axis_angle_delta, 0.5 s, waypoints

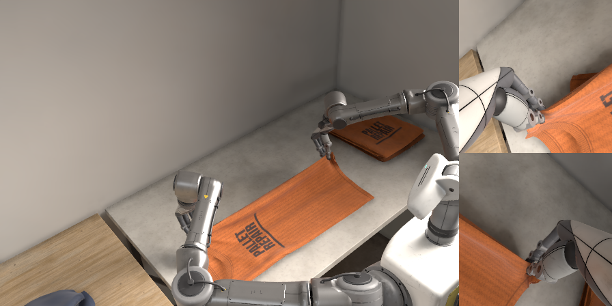R 669 -294 95, -41 0 -91, 91 1 -41, 0, tips 17 42 135, 26 55 136, 4 53 135, -11 52 131. L 670 308 95, -41 -1 -91, -91 -1 41, 0, tips 17 -40 135, 26 -54 136, 7 -56 136, -11 -51 132. Base. Camera -274 799 1195, 66 -45 -60, -61 -79 -8

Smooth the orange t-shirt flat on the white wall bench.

right position: 4.2 0.0 -3.2; rotation: -0.05 1.00 0.01 2.1; thumb: 0.5 4.1 -2.2; index: -0.8 -2.5 -1.3; middle: 0.1 -1.2 -0.7; ring: 0.0 0.1 0.0
left position: 4.3 0.0 -3.1; rotation: 0.03 1.00 0.00 2.4; thumb: 0.6 -4.2 -2.3; index: -0.8 2.5 -1.3; middle: -0.1 1.4 -0.7; ring: 0.0 0.0 0.0
base: 0.0 0.0 0.0
